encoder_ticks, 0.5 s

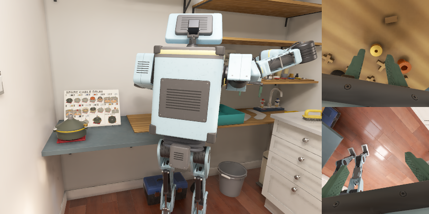R joints -20 116 29 126 108 -76 46, 326 -349 1117, 0 0 -100, 0 -100 0, 110. L joints 78 35 -94 81 77 -73 105, 488 217 857, -1 0 -100, 84 -55 -1, 40. Torso joints 519. Base. Camera -1109 -191 1359, 92 30 -25, 31 -95 3
1820,3366,2374,3484,3282,1181,2573,110,2932,2441,975,2966,2920,1214,3247,40,519,0,0,2048

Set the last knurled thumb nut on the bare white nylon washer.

1820,3366,2374,3483,3282,1181,2573,110,2911,2422,960,2923,2915,1247,3230,40,519,0,0,2048
